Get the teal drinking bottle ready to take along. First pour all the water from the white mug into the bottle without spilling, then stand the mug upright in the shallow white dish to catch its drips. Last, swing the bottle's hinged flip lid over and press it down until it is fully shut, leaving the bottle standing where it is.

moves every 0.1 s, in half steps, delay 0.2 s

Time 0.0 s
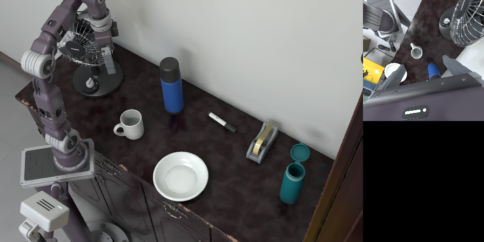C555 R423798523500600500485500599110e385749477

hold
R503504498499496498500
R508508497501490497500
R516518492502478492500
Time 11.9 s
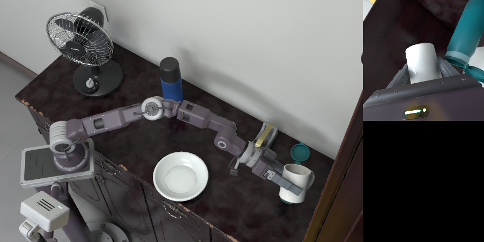C555 R569834419582538457511563577078e460807477

R500494500462500508500
R500494500465500509500
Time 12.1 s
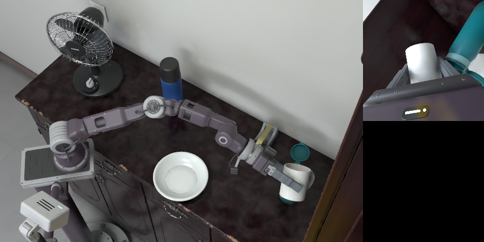C555 R569833419581536454510570571078e461810481

R499496498470500508500
R499502496473500506500
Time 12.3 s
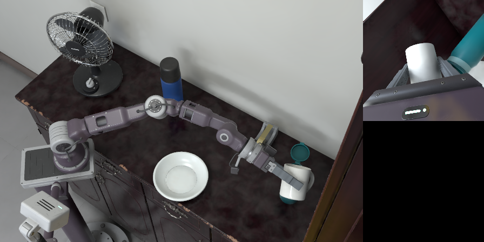C555 R569833419580532449507579561078e461814483

R498506494475500505500
R499506498477500506500
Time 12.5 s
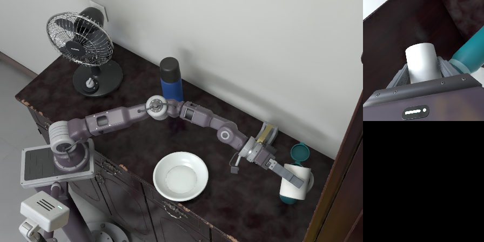C555 R569833419579528445504586550078e462817485

R500504500477500506500
R500502500479500505500
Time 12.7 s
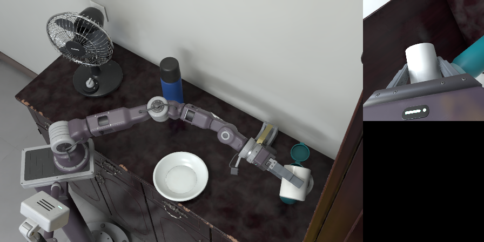C555 R569833419578525443502591542078e462821486

R500500500479500505500
R499496503480500506500
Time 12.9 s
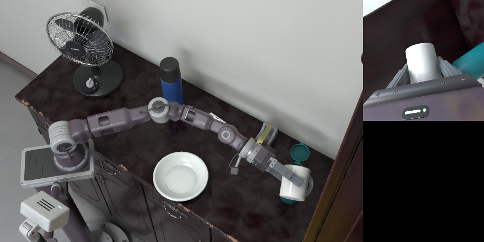C555 R569834419578523441501593537078e462824487

R499496503480500506500
R499496503479500505500
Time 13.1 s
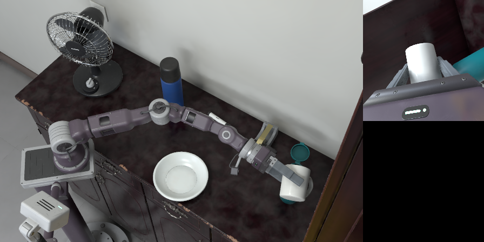C555 R569834419577519440499596529078e463827488

R501494502481500503500
R502492503483500504500
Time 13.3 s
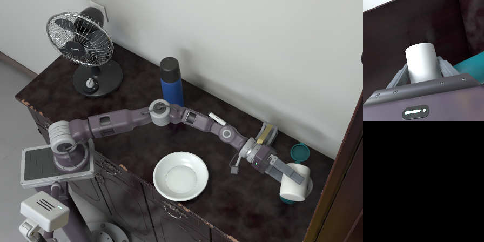C555 R569834419577517438496597522078e463829488

R502492506483500504500
R501494504483500504500
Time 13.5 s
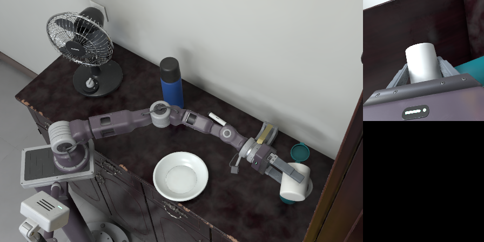C555 R569833419577514437495599516078e463832489

R501492504485500503500
R501492502485500503500
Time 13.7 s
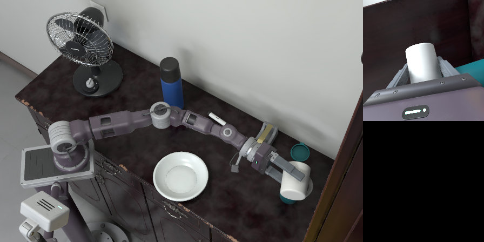C555 R569832420577512437494599512078e463833489

R501492504485500503500
R501492504483500504500
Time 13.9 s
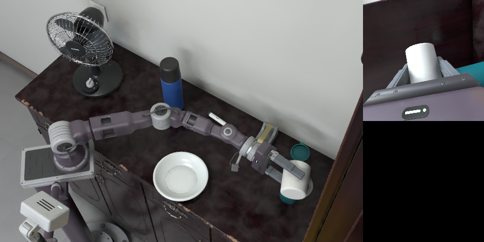C555 R569831420576509436493600505078e463835489

R502492506486500504500
R502494506484500506500
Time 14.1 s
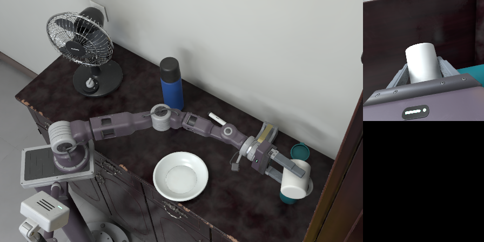C555 R569831420576507436492600501078e463837489

R502492506483500504500
R502490506481500503500
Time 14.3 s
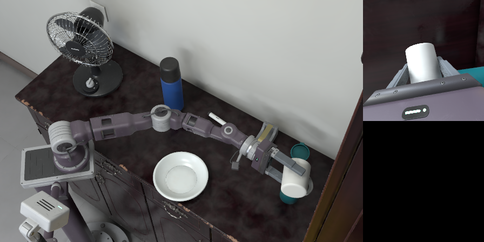C555 R569830421576505435489599495078e463838489

R503490508477500506500
R503490512473498506500
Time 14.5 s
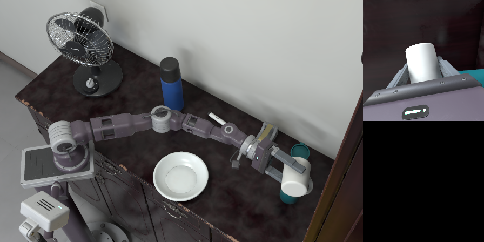C555 R569830422576502435488599489078e462839489

R504490514473498506500
R502492511479500505500
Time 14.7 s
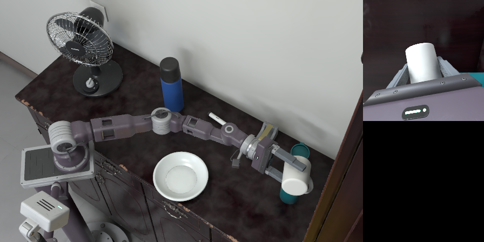C555 R570829422576500435486598483078e462841488

R502494506486500504500
R501496504492500503500
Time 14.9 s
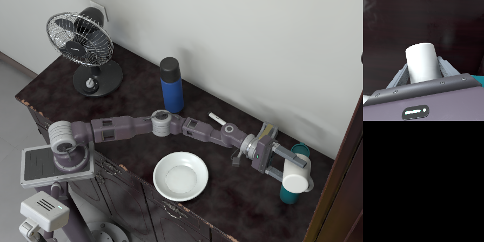C555 R570828424577494436484595472078e462844488

hold
R500500500499500498500
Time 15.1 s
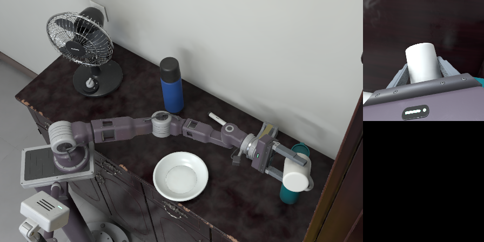C555 R570827425577493436482593468078e462845488

hold
hold
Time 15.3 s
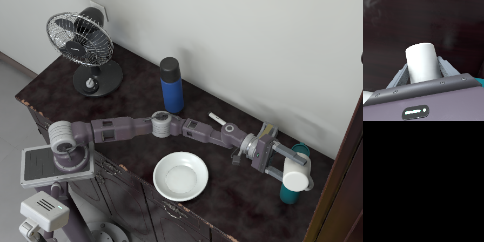C555 R570827425577493436482593468078e462845488

hold
hold
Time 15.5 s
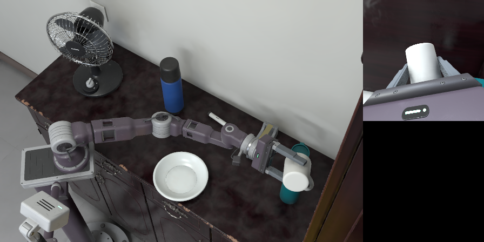C555 R570827425577492436483593468078e462846488

hold
R500498500
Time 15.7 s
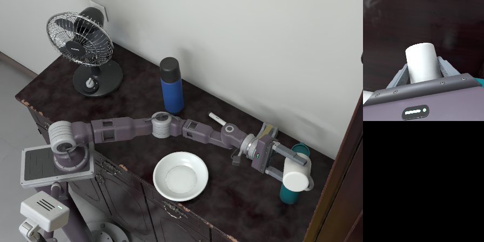C555 R570827425577492436483593468078e462846488

hold
hold
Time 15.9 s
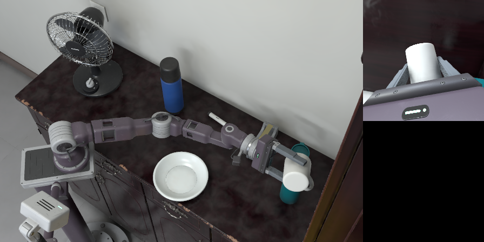C555 R570827425577492436483593468078e462846488

hold
R498500497506500498500
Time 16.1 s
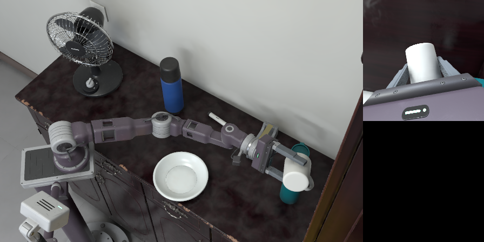C555 R570827425577492436483593468078e462846488

R497504492514500496500
R497508488527500494500
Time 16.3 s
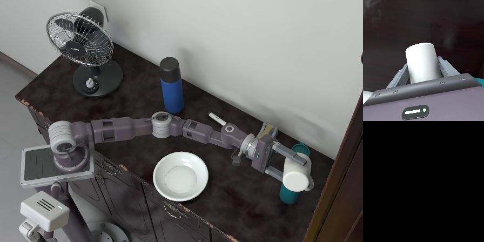C555 R570827425577492436483593468078e462846488

R495514482539500490500
R494520480552500487500
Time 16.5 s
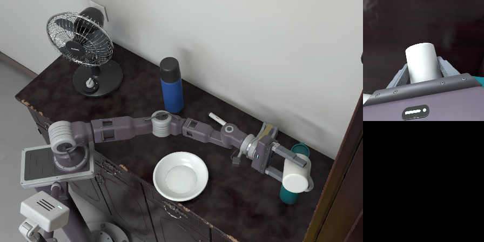C555 R570828424577495436484595474078e462845488

R493524478559502484500
R496520483564502484500
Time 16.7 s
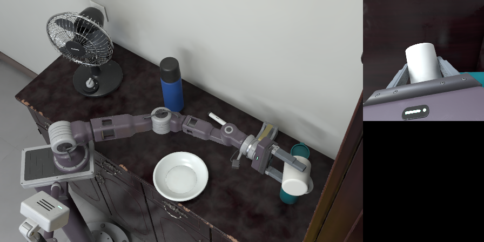C555 R570829422577500436487598484078e462841489

R497514488565500483500e501428487
R498502497564500484500
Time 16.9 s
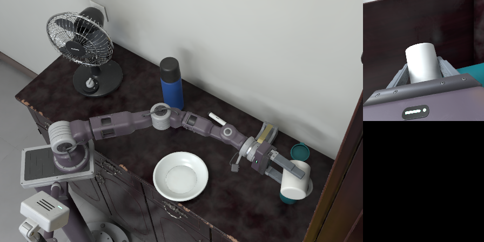C555 R569832420577511437494599510078e463835489

R499494503562500485500
R499492503564500484500
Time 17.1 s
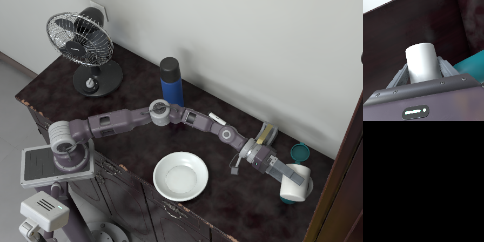C555 R569833419577518439498596527078e463828488

R497498499563500482500
R481498493563502482500
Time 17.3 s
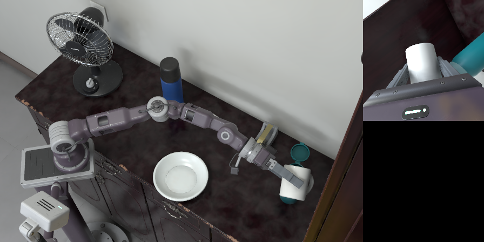C555 R569833419579529446505585552078e462820486

R458498492561504483500
R427498503558512483500
